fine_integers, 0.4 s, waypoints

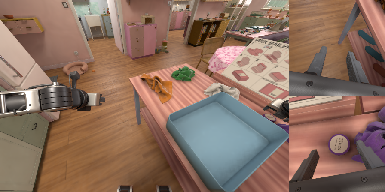R 426 -724 873, 31 -51 -80, -86 -51 0, 76. L 437 224 978, 68 -3 -74, -5 -100 -1, 40. Base. Head 0 45. Camera 121 0 1318, 71 0 -71, 0 -100 0
42582,-72359,87317,23639,-13373,7865,7604,43736,22394,97838,29128,-814,11346,3995,0,0,0,7,7866

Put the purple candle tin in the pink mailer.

42672,-72708,85908,23645,-13371,7863,6704,43737,22392,97836,29128,-815,11346,3995,-2,-2,0,21,7866
